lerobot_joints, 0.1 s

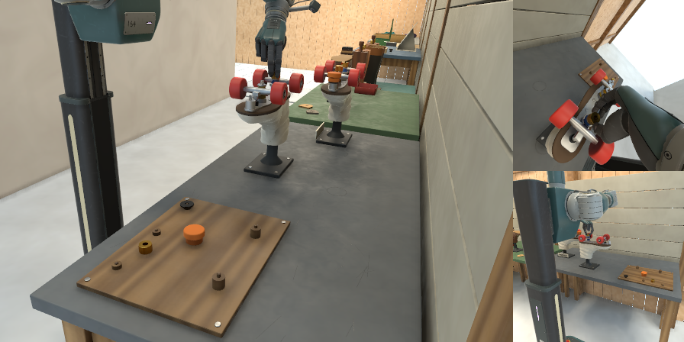R joints 98 -6 -100 80 90 -116 162, 477 106 1033, 0 1 -100, 19 -98 -1, 13, tips 10 34 123, 24 62 125, 7 60 124, -10 43 56, -22 41 51. Torso joints 732. Base. Camera 815 -921 1199, -32 86 -40, 93 36 5
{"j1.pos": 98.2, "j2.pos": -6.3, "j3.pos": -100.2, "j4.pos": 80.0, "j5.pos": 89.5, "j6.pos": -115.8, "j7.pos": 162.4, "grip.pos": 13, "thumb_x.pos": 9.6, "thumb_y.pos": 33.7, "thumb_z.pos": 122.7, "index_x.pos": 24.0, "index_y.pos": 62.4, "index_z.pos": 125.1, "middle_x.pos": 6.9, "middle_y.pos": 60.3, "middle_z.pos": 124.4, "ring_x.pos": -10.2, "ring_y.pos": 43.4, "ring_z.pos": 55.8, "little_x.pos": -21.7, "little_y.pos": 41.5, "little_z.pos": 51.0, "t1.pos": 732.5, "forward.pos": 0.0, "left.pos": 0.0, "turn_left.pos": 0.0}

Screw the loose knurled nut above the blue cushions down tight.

{"j1.pos": 99.0, "j2.pos": -7.3, "j3.pos": -101.6, "j4.pos": 76.2, "j5.pos": 94.3, "j6.pos": -115.5, "j7.pos": 168.0, "grip.pos": 0, "thumb_x.pos": 23.9, "thumb_y.pos": 71.6, "thumb_z.pos": 102.7, "index_x.pos": 20.0, "index_y.pos": 40.1, "index_z.pos": 115.4, "middle_x.pos": 5.5, "middle_y.pos": 43.6, "middle_z.pos": 115.4, "ring_x.pos": -10.4, "ring_y.pos": 42.8, "ring_z.pos": 56.0, "little_x.pos": -21.0, "little_y.pos": 40.7, "little_z.pos": 51.8, "t1.pos": 733.1, "forward.pos": -0.1, "left.pos": 0.0, "turn_left.pos": 0.0}
